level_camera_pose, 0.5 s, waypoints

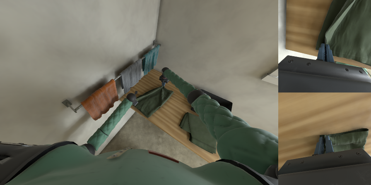R 307 870 797, 9 99 -7, 75 -11 -66, 9. L -65 870 540, 2 93 36, 75 22 -62, 3. Base. Head 6 52. Camera 1685, 0 79 61, 100 0 0
R577718449509599493575489434009 L484718385502593536575522438003 B500500500 E500500

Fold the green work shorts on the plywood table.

R575718451506600496575493434021 L482718386497592540575528440020
